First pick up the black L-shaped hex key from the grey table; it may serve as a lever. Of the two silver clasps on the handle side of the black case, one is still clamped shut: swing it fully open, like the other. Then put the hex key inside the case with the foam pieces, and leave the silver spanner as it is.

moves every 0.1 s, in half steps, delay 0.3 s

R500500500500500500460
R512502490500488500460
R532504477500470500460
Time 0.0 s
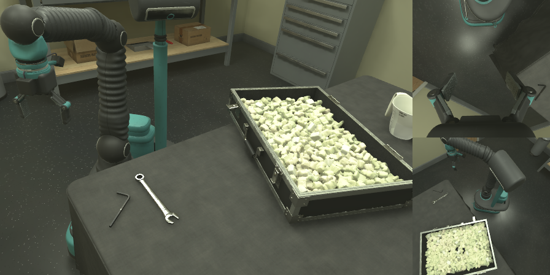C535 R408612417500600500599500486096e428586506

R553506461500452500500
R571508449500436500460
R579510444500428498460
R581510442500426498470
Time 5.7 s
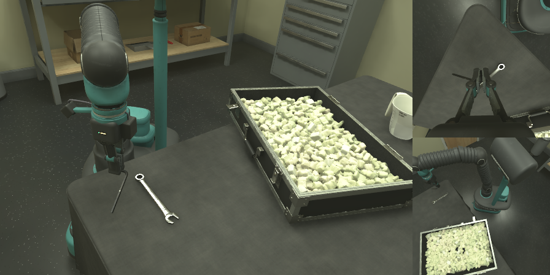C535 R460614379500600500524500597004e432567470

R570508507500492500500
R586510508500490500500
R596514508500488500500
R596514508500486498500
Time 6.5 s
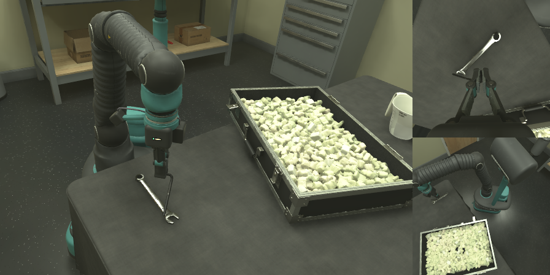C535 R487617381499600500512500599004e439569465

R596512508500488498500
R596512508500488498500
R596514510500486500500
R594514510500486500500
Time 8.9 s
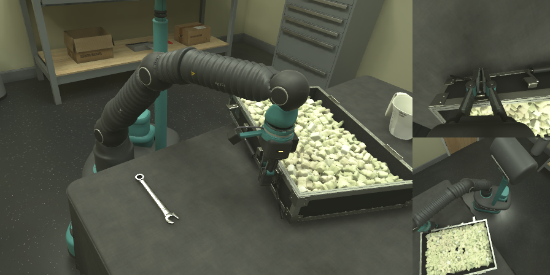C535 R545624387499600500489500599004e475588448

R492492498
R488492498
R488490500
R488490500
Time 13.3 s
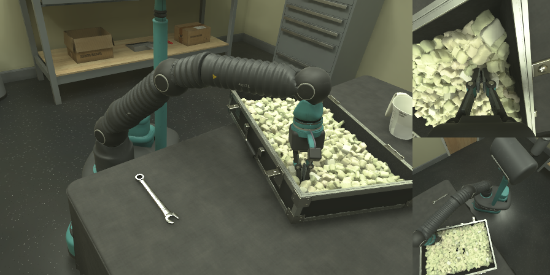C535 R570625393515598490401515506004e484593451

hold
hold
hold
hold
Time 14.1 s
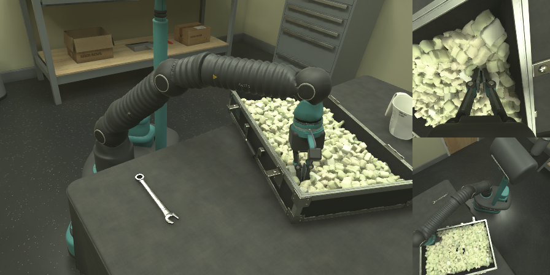C535 R570626393514598490401515506004e484593451

hold
hold
hold
hold
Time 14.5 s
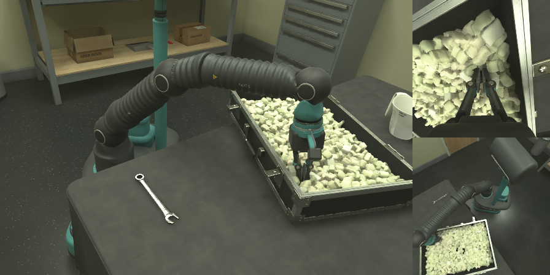C535 R570626393514598490401515506004e484593451

hold
hold
hold
hold
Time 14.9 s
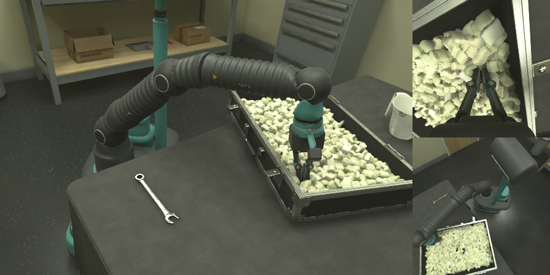C535 R570626393514598490401515506004e484593451

hold
hold
hold
hold
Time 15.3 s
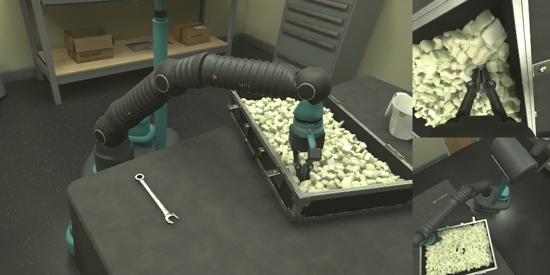C535 R570626393514598490401515506004e484593451

hold
hold
hold
hold
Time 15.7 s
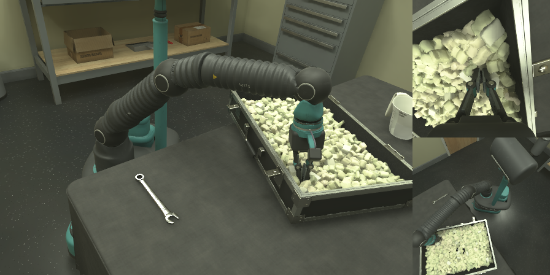C535 R570626393514598490401515506004e484593451

hold
hold
hold
hold
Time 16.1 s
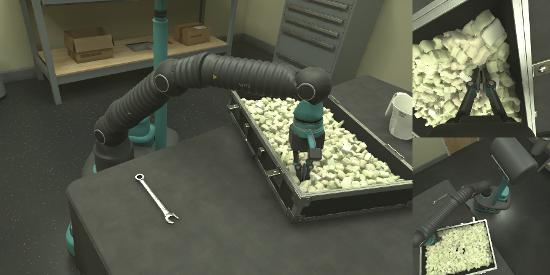C535 R570626393514598490401515506004e484593451

hold
hold
hold
hold
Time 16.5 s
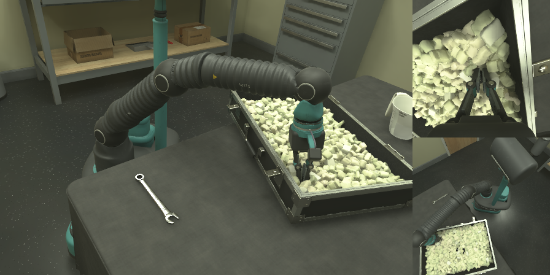C535 R570626393514598490401515506004e484593451

hold
hold
hold
hold
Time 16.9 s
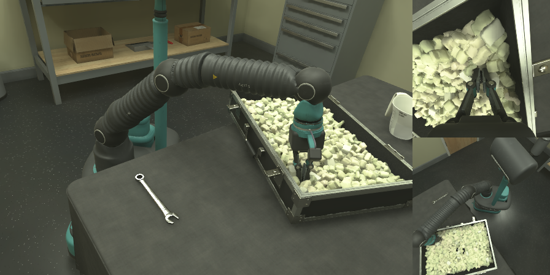C535 R570626393514598490401515506004e484593451

hold
hold
hold
hold
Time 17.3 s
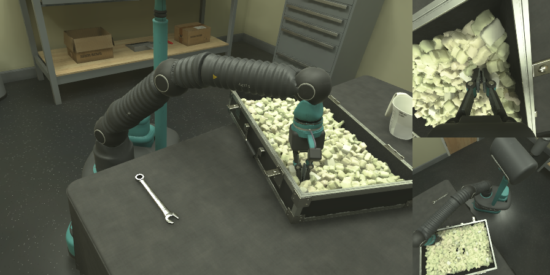C535 R570626393514598490401515506004e484593451

hold
hold
hold
hold
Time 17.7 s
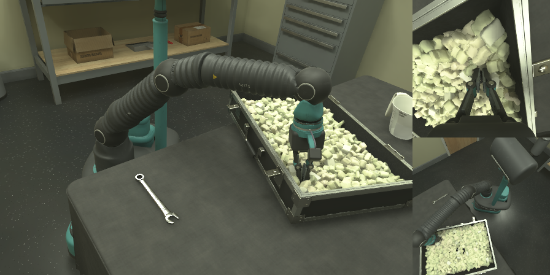C535 R570626393514598490401515506004e484593451

hold
hold
hold
hold
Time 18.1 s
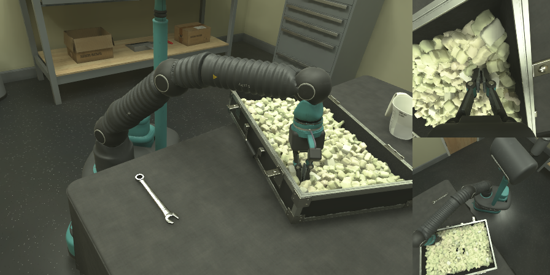C535 R570626393514598490401515506004e484593451

hold
hold
hold
hold
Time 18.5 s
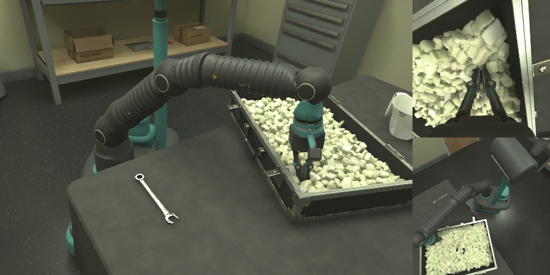C535 R570626393514598490401515506004e484593451

hold
hold
R500500500500500500540
R500500500500500500540
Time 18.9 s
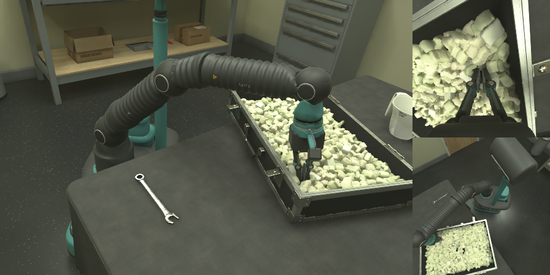C535 R570626393514598490401515506004e484593451

R498500500500500500540
R498500500500500500540
R500500500500500500540
R500500500500500500535
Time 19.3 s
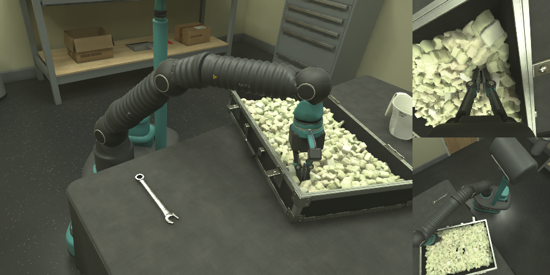C535 R570626393515598490401515506004e484593451

hold
hold
R500486500
R500462500496500496500
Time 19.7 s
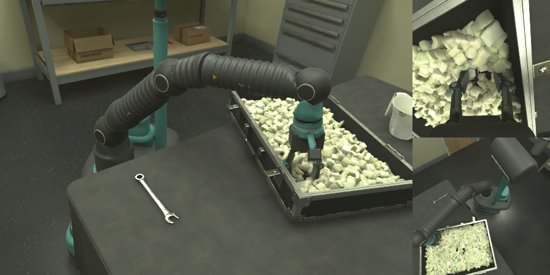C535 R570626393515598490401515506051e484593451

R498434502494500494500
R490412506496500492500
R478408516498500496500
R455416529502500502500
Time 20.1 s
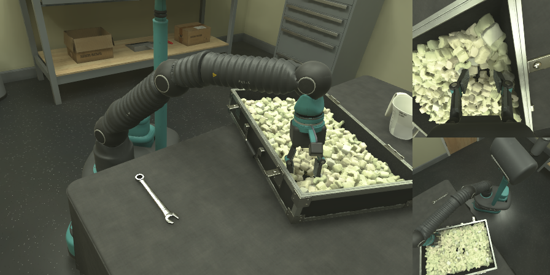C535 R570620393516598489402517506051e484594451

R447434537504500506500
R449452531504500508500
R466472523504500506500
hold
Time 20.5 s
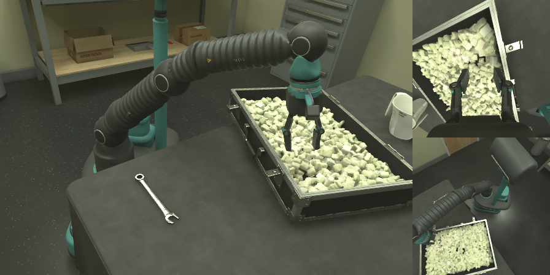C535 R563602397518598488402519506051e484593451

R496498504
R500502500
hold
hold
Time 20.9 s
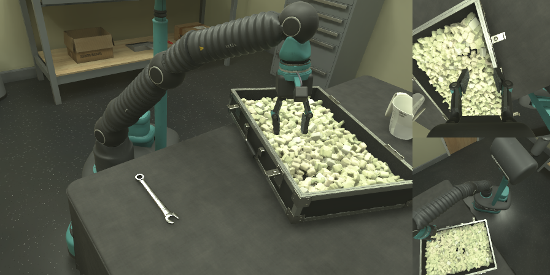C535 R557597401515598490401516506051e480589454

hold
hold
hold
hold
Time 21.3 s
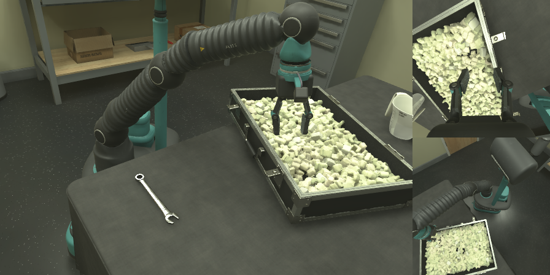C535 R557597401515598490401515506051e480589454

hold
hold
hold
hold
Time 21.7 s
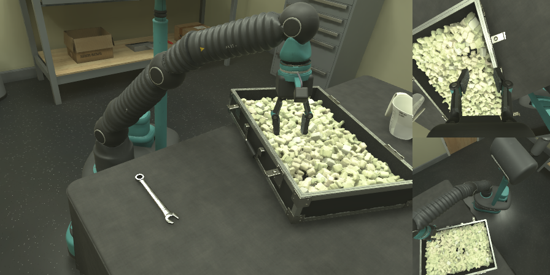C535 R557597401515598490401515506051e480589454

hold
hold
hold
hold
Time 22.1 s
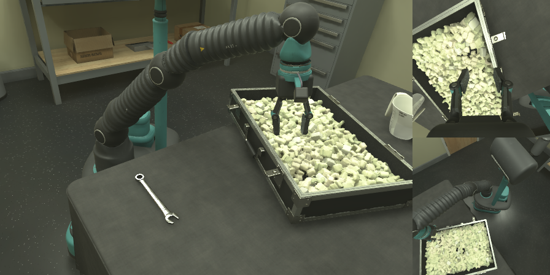C535 R557597401515598490401515506051e480589454

hold
hold
hold
hold
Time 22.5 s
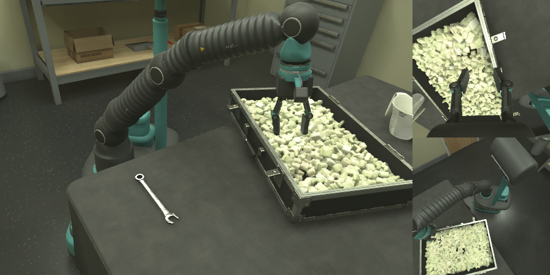C535 R557597401515598490401515506051e480589454

hold
hold
hold
hold
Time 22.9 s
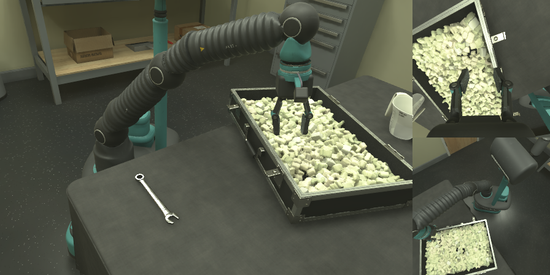C535 R557597401515598490401515506051e480589454

done
